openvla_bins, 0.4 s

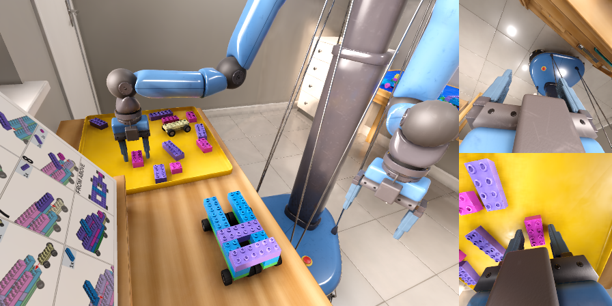R -288 6 732, -7 82 57, -93 16 -34, 52. L 308 136 507, -7 82 57, -71 -44 55, 94. Base. Camera 472, 7 -82 -57

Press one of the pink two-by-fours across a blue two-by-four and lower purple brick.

128 132 131 128 128 128 140 128 128 128 128 128 128 255 128 128 128
